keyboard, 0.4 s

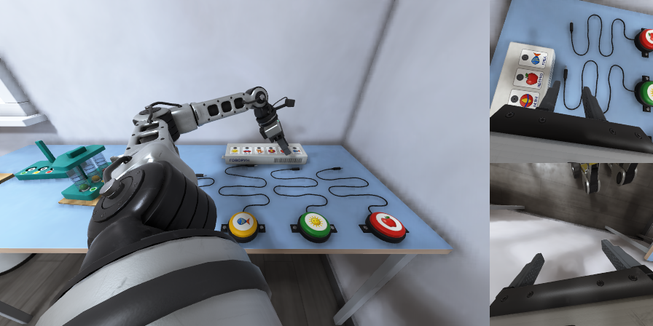R 409 129 -242, 0 100 0, -44 0 90, 110. L 150 278 531, 56 83 1, -6 5 -100, 42. Base. Head 64 33. Camera 392, 0 54 84, 100 0 0

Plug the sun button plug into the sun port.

L> a6 f6 w11 k2 q7 l1
